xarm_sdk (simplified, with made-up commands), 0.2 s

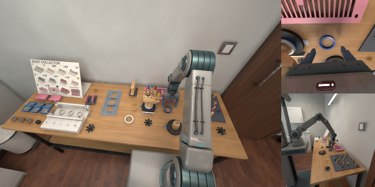R 542 -8 59, -27 -2 -96, 6 -100 0, 86. Base. Camera 2 158 784, 66 7 -75, 10 -99 0
arm.set_servo_cartesian([541.5, -8.2, 59.0, -179.9, 15.8, 3.7])
arm.set_gripper_position(665)
base.move(0.0, 0.0, 0.0)

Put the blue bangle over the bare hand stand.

arm.set_servo_cartesian([542.0, -8.3, 54.0, -179.9, 15.7, 3.7])
